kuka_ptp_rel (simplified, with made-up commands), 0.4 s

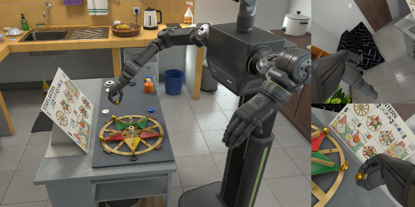R joints 41 72 -65 104 40 -46 53, 505 -369 109, 0 -1 -100, 100 -9 0, 15, tips 12 25 104, 20 52 105, 4 52 105, -9 35 47, -18 35 43. L joints 56 119 -39 124 105 -61 16, 358 430 426, 0 0 -100, -100 0 0, 81, tips 13 10 103, 18 -89 104, 3 -90 105, -11 -90 102, -24 -88 86. Torso joints 853. Base. Camera 740 825 830, -31 -80 -52, -93 36 0

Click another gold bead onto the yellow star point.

R: PTP_REL {A1 1.95, A2 -14.46, A3 -1.57, A4 4.06, A5 -9.48, A6 -15.96, A7 8.89}
R: GRIP(0.5)
L: PTP_REL {A1 0.06, A2 0.06, A3 -0.05, A4 0.04, A5 0.04, A6 0.02, A7 -0.03}
